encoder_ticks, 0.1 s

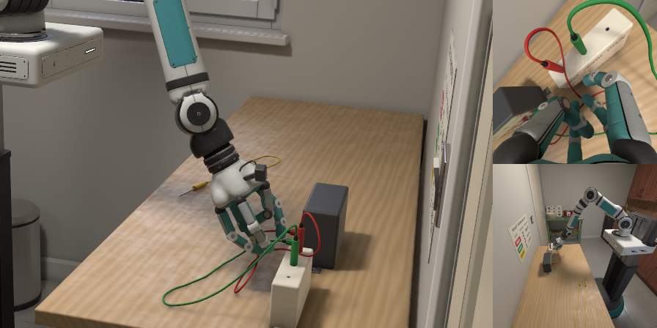R joints 25 52 104 130 15 33, 663 -228 92, 57 -6 -82, -81 8 -58, 30, tips 0 29 100, 33 -11 147, 12 16 147, -12 17 147, -33 -11 147. Torso joints 857. Camera 904 -1525 658, -21 93 -31, 97 24 6
2333,2640,3227,3529,2213,2424,30,0,29,100,33,-11,147,12,16,147,-12,17,147,-33,-11,147,857

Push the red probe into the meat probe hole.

2333,2659,3218,3559,2220,2393,30,0,28,100,33,-10,146,12,17,148,-12,17,147,-33,-11,147,857
